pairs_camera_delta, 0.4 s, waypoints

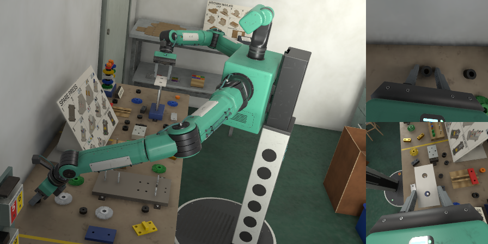R -105 -225 2092, -15 98 -14, -99 -16 -2, 55. L -499 257 1435, -67 59 45, 23 -42 88, 42. Base. Camera 1771, 15 -88 -46

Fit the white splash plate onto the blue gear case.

R: position x=-16 y=+86 z=+43 grip=-10 | L: position x=-1 y=+1 z=+0 rotation rx=-0.1 ry=-0.1 rz=+0.0 grip=-1 | base forward=+0 left=+0 turn_left=+0.0
